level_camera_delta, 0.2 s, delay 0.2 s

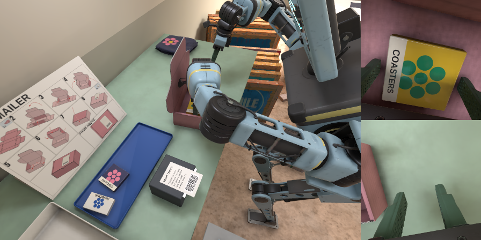R 155 500 840, -20 98 5, 26 1 97, 40. L 71 623 629, -1 100 0, 26 0 96, 106. Base. Camera 641, -1 75 66, 100 2 0

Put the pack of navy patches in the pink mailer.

R500500500 L500447499500500500482 B500500500
